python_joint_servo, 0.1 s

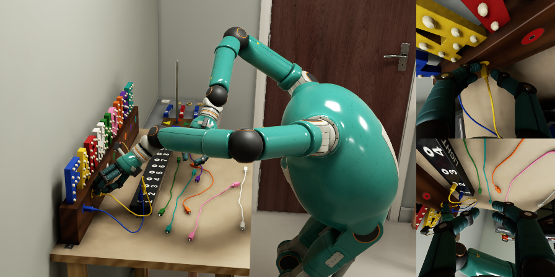R joints 152 31 -109 103 85 -20 -60, 455 225 983, 27 67 -70, -96 12 -26, 22, tips 0 -20 145, 12 19 147, -12 19 147. L joints 114 82 -91 95 -126 58 -67, 704 399 944, 70 28 -66, -27 -75 -60, 19, tips 0 17 145, 12 -15 146, -12 -22 147. Torso joints 384. Base. Camera 277 1858 1744, 7 -92 -39, -100 -9 3
right.servo_j([2.657, 0.534, -1.897, 1.792, 1.483, -0.351, -1.048])
right.gripper.move(0.022)
right.move_thumb(0.000, -0.020, 0.145)
right.move_index(0.012, 0.019, 0.147)
right.move_middle(-0.012, 0.019, 0.147)
left.servo_j([1.994, 1.435, -1.593, 1.652, -2.206, 1.012, -1.167])
left.gripper.move(0.019)
left.move_thumb(0.000, 0.017, 0.145)
left.move_index(0.012, -0.015, 0.146)
left.move_middle(-0.012, -0.022, 0.147)
torso.move(0.384)
base.move(0.000, 0.000, 0.000)

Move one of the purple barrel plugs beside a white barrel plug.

right.servo_j([2.655, 0.536, -1.896, 1.790, 1.498, -0.351, -1.062])
right.move_thumb(0.000, -0.019, 0.145)
right.move_middle(-0.012, 0.019, 0.146)
left.gripper.move(0.021)
left.move_thumb(0.000, 0.019, 0.145)
left.move_index(0.012, -0.018, 0.146)
left.move_middle(-0.012, -0.020, 0.147)
